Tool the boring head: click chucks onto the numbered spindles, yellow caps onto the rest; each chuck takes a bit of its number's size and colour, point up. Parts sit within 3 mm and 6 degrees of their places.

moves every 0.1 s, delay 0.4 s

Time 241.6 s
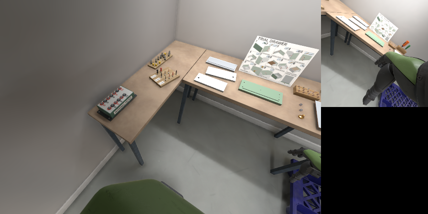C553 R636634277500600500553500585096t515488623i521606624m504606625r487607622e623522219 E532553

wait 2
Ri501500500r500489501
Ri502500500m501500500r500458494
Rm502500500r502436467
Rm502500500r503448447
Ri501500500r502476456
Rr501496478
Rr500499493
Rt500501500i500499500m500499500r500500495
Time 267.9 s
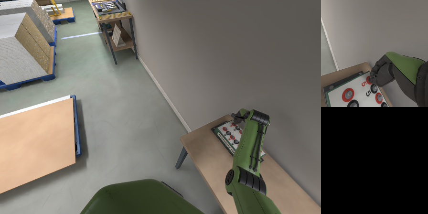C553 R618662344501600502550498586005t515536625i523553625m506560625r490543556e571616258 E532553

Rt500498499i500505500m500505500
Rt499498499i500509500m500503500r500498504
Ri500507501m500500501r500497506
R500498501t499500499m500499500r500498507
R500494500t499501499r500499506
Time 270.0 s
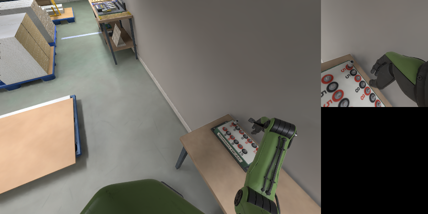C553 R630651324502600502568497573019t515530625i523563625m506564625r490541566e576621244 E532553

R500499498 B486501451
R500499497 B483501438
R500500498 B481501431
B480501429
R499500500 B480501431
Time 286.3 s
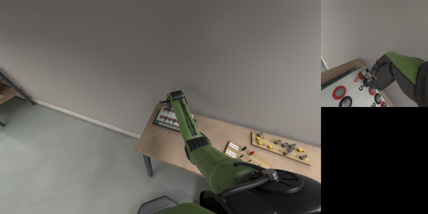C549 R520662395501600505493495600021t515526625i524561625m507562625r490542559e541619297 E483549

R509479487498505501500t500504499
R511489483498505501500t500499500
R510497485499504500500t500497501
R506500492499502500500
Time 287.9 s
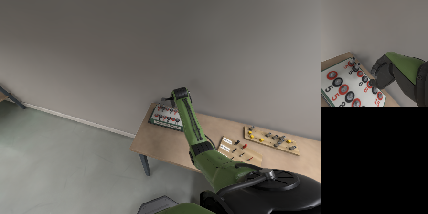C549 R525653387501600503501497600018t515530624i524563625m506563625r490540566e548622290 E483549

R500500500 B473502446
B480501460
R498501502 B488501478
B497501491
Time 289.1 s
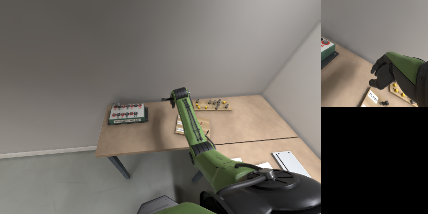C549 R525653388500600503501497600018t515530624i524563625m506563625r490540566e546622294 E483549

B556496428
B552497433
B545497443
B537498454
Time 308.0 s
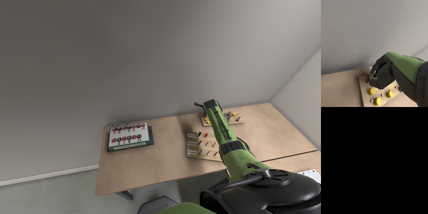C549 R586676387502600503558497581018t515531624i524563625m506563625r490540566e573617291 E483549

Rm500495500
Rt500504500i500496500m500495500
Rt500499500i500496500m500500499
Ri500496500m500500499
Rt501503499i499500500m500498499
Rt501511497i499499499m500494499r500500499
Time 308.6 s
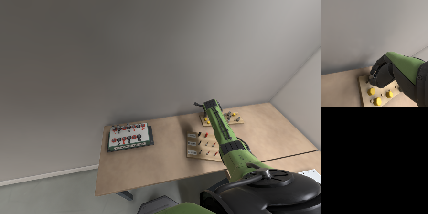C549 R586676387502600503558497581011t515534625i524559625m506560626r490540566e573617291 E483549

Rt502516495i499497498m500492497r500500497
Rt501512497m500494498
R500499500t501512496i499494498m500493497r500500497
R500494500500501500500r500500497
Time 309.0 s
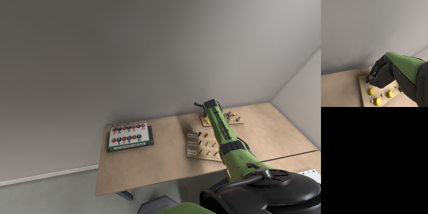C549 R586676387502600503558497581009t515534624i524558625m506559625r490540566e573617291 E483549

R500487500500502500500t501512496m499492496
R500477500500504500500r500500497
R499467500500506500500t501513496m499491496r500501497
R494459499500506500500
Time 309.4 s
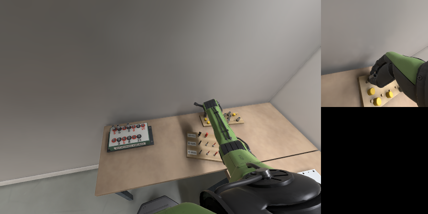C549 R586675386502600502559497581007t515536624i524557625m507559626r490540562e573617291 E483549

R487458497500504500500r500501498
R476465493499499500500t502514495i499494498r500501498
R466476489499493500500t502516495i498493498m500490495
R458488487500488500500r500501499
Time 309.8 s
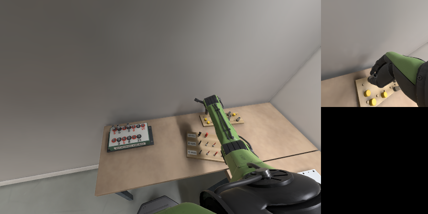C549 R585662386502600503564497576007t515536624i524557625m506559626r490541558e575615292 E483549

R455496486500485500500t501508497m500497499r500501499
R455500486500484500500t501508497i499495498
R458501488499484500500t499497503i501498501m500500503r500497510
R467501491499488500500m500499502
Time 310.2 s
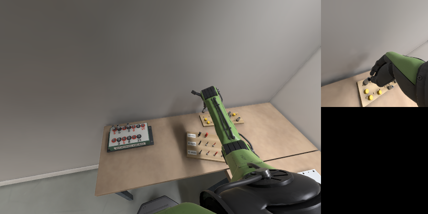C549 R572650382502600503558497582000t516545622i523554624m506552623r490542556e574618289 E483549

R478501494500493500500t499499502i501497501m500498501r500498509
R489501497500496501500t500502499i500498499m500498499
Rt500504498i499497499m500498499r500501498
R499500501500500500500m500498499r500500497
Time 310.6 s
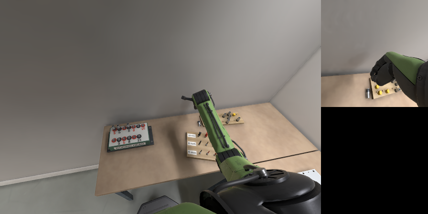C549 R556650377502600503540497592000t516544623i523554625m506552625r490541560e568623285 E483549

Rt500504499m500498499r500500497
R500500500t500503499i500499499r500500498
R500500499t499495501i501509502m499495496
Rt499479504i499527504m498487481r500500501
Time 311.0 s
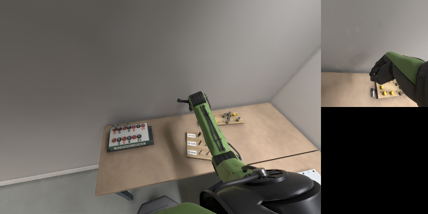C549 R552650376501600503535497593000t516543624i524553625m506551625r490540564e566624284 E483549

Rt498459502i497539502m499488463r500500502
Rt498456499i495538498m500496457r500500503
Rt501469497i493526495m501505469r500500503
Rt501479496i494516496m501505486
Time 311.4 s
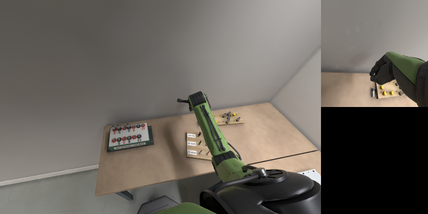C549 R553650376501600503535497593002t515537625i524562628m505546620r490540562e566624284 E483549

hold
hold
hold
R505505499499498497500t500505501i499489501
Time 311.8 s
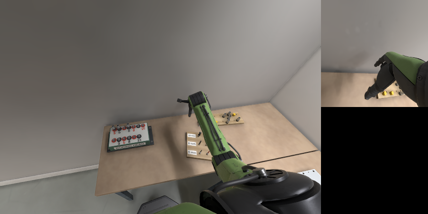C549 R553650376501600503536497593067t515491624i516603624m506543575r490540566e566624284 E483549

R512511498498495494500t500514502i499483502
R521518496498492491500t500516501i500484501
R528523494497490488500t500513500i500487500
R530525494497488487500t500509500i500490500
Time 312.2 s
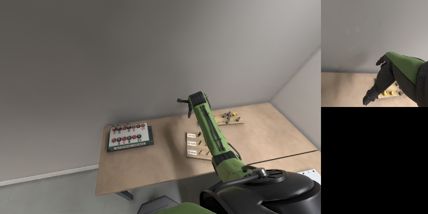C549 R553651376503600502534497594069t515489623i515603624m506543575r490540566e567624284 E483549

R528524494498487488500i500495500
R522519495499489490500t500506500i500497500
R516513496500492493500t500504500
R508507498500496496500
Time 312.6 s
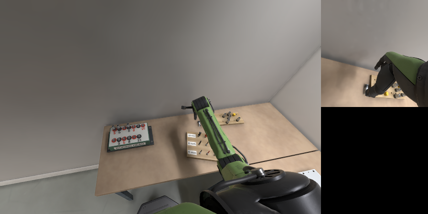C549 R566661374521598500518497598041t515507625i515582625m506543575r490540566e572624280 E483549

Rt500499500i500499500
R500500500t501505500i501493500m500500498r500500499
Rt500502500i501500500m500500499r501500500
R500501500500500500500t500505500i500496500r500500499
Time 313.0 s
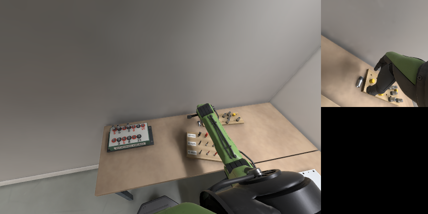C549 R572666372529596502507496600036t515511625i515580625m506543575r490540566e576624276 E483549

R500509500500498500500t499500500i500504500r500500501
R499519500500496500500i499502500
R499532499500495500500t500499500
R500539499500494500500
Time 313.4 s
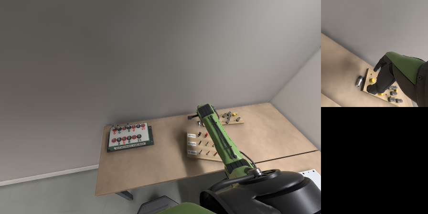C549 R572667372530596501507496600032t515514625i516578625m506543574r490540566e577624276 E483549

R500532499500495500500r500500499
R500519500501497500500
R500508500
hold
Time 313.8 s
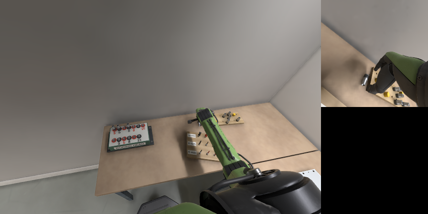C549 R572679372529596503500496600033t515514625i515580625m506543574r490540567e574625275 E483549

R500501500500500500500
hold
Rt501504500i500496500
R500500500t501505500i500495500
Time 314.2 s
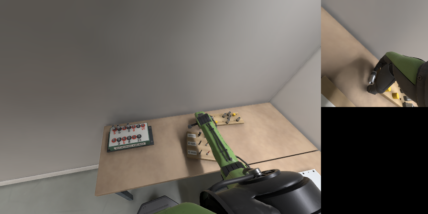C549 R572684372529596505497496600032t514514625i515580625m506543574r490540566e573626275 E483549

Ri500495500
Rt501505500i500495500
Rt500505500i500495500
Rt501505500i500495500
Rt501505500i500494500
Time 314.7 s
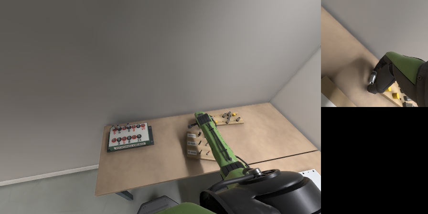C549 R572684372529596505497496600028t514516625i515576625m506543574r490540566e573626275 E483549

Rt501505500i500494500
Rt501505500i500494500
Rt501504499i501496499
Rt501510498i501491498m500501498r500500498
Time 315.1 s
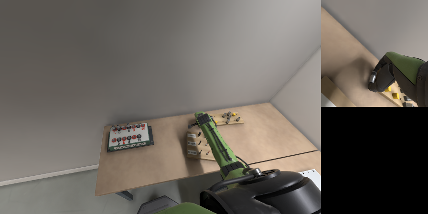C549 R572684372529596505497496600021t514520625i515570626m506543574r490540566e573626275 E483549

Rt502515496i502487496m500500497r500500497
Rt501513497i501489497
Rt501508498i501494498m500500497r500500497
Rt500506499i500495499m500500497r500500497
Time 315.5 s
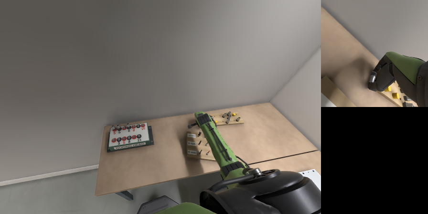C549 R572684372529596505497496600019t515522625i516568626m506543573r490540565e573626275 E483549

Rm500500497
Rm500500497r500501497
R500496500t501505499m500500497
R500490500500501500500
R500483500500503500500
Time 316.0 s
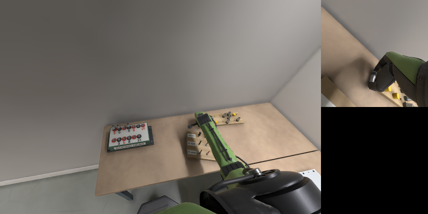C549 R572684372529596505497496600018t515523624i515568625m506543568r490540561e573626274 E483549

R500476500500504500500
R500466501500506500500
R500460501500507500500
R500466501500506500500
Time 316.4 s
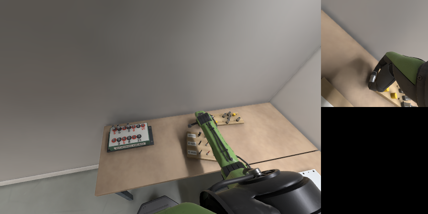C549 R572679372529596504500496600018t515522624i515568625m506543566r490541559e574626274 E483549

R499478500500504500500
R499489500
R500496500
hold
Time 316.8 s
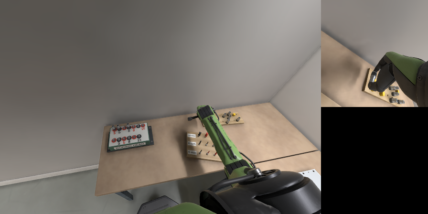C549 R572664373529596502509495600018t515522624i515568625m506543565r490541559e577623276 E483549

hold
R495501499499495498500
R489502498499489495500
R484502496500485494500
R482502496500484494500t499506499m500501500r500501499
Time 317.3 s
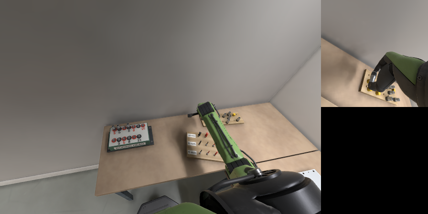C549 R572663373529596502510495599018t515522624i515568625m506543565r490541559e577623277 E483549

R482502496500484493500
R482502496501484493500
R482502495501484493500
R482502495502484493500
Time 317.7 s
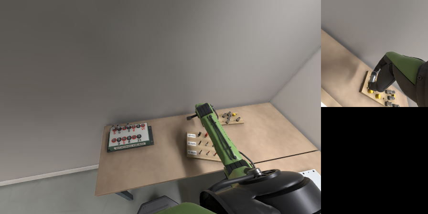C549 R567663371536593507490496599018t515522624i515568625m506543565r490542558e575625274 E483549

R481502495503484493500
R481503495503484493500
R481503495503484492500
R480503495503484492500
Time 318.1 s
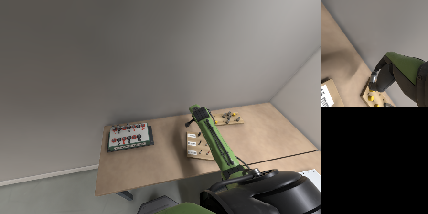C549 R560664370543588518466497594018t514523624i515568625m506544565r490542558e572628270 E483549

R480503494504484493500
R479503494505485493500
R478504493506485493500
R477504493507485493500
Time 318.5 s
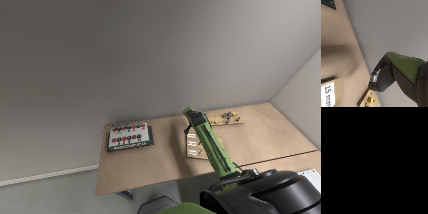C549 R552665369547582533444498583018t514523624i515568625m506544565r490542558e569630265 E483549

R476506493508485492500
R476510494508486492500
R479522494505490495500
R485533496503494498500
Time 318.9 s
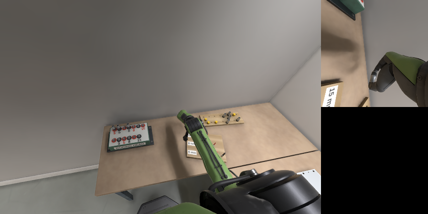C549 R543666367546573551427499568018t514523624i515568625m506544565r490542558e564633259 E483549

R492534498502496499500
R497529499
R499521499t502506500
R499513499
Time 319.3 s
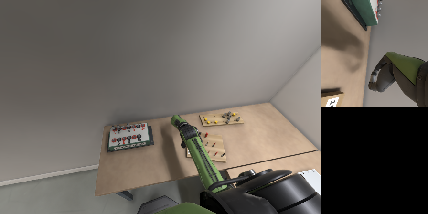C549 R534674365542565563417500556018t514523624i515568625m506544565r490542558e558635254 E483549

R499506500
hold
Rt500506499
hold
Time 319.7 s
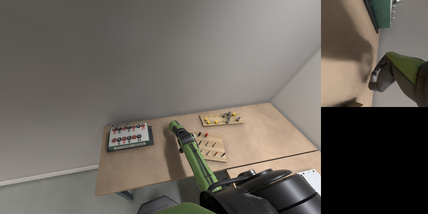C549 R534684365542564565416500554019t515522624i515568625m506544565r490542558e555635254 E483549

Rt500505499i501496499
Rt500502500i500499500
Rt500499500i500501500
Rt500497500i500502500
Rt500496500i500503500
Rt500496500i500504500
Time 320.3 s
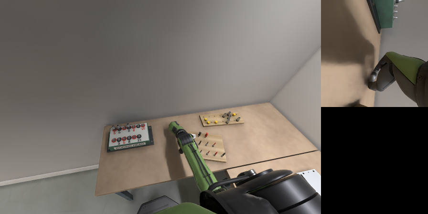C549 R533685365541564565416500554020t515522625i515569626m506544565r490542558e555636254 E483549

Rt500494500i500508500m500499504r500499504
Ri500507500m500500506r500499505
Rt500497500m500500506r500499506
Rm500500505r500499505
hold
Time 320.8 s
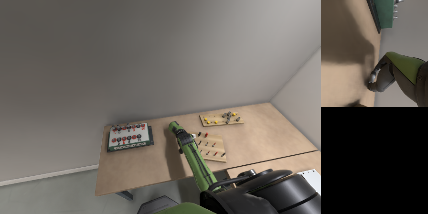C549 R533684365541564565416500554027t515517625i515574626m506544566r490542558e555636254 E483549

hold
Rm500500501
hold
hold
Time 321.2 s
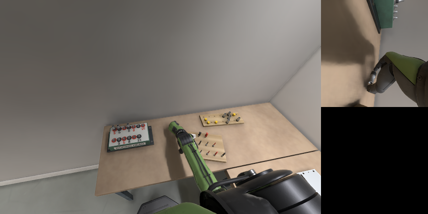C549 R533685365541564565416500554032t515514625i515578625m506543574r490540566e555636254 E483549

R500498500
R500496500
R500494500
R500492500
R500489500
R500488500499501501500
